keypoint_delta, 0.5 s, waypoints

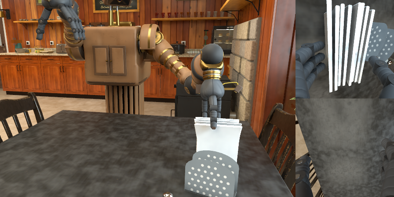R -295 -13 822, 0 100 0, 98 0 -20, 126, tips 0 -75 145, 23 74 147, 0 74 147, -23 74 147. L 212 272 741, -2 94 -35, -20 -34 -92, 83, tips 0 55 146, 23 -45 147, 0 -45 147, -23 -45 147. Camera 418, 0 24 97, 100 0 0

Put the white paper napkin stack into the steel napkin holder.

R500500500 L499507500503504512497494486t500491500i500507500m500507500r500507500
